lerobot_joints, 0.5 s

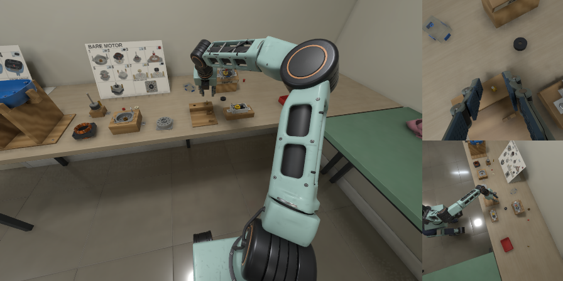R joints -151 -46 -115 81 -72 57 -122, 735 51 103, 57 -11 -82, -18 -98 0, 40. Torso joints 144. Base. Camera 0 125 502, 69 -9 -72, -12 -99 0
{"j1.pos": -150.5, "j2.pos": -46.5, "j3.pos": -115.2, "j4.pos": 81.0, "j5.pos": -72.3, "j6.pos": 56.8, "j7.pos": -121.6, "grip.pos": 29, "t1.pos": 144.1, "forward.pos": 0.0, "left.pos": 0.0, "turn_left.pos": 0.0}

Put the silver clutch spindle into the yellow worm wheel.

{"j1.pos": -151.6, "j2.pos": -47.2, "j3.pos": -115.9, "j4.pos": 80.7, "j5.pos": -73.4, "j6.pos": 56.3, "j7.pos": -120.6, "grip.pos": 29, "t1.pos": 144.1, "forward.pos": 0.1, "left.pos": 0.0, "turn_left.pos": 0.0}
